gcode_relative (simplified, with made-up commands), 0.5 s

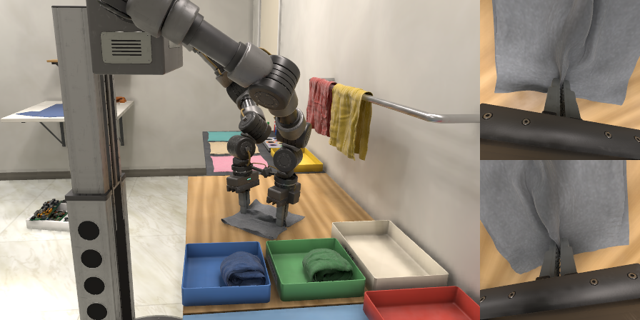R 443 -36 16, -6 5 -100, 66 75 0, 4. L 335 59 15, 7 -6 -100, -66 -75 0, 3. Base. Camera 300 -1165 537, 1 96 -28, 100 -1 1

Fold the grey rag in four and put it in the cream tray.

T1 G91 G1 X0.0 Y1.0 Z38.2 A-0.1 B0.6 C0.6 S0.0
T2 G91 G1 X0.0 Y0.3 Z38.8 A0.0 B0.0 C0.5 S0.0
